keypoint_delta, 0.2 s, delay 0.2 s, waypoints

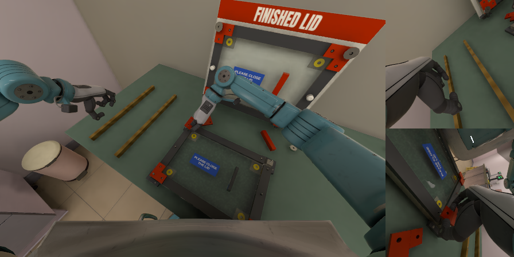R 13 451 335, -31 93 19, -52 0 -85, 14, tips 18 26 107, 18 66 108, 6 44 63. L -321 362 332, 0 100 1, -31 1 -95, 22, tips 17 -22 106, 17 -73 108, 6 -44 74. Base. Head 0 55. Camera 500, 0 82 57, 100 0 0

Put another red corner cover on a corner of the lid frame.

R482495508526511470541512494t500507497i502490496m500500500 L500500501500501495503500504t500501500i500501500m500500499 B500500500 E501500
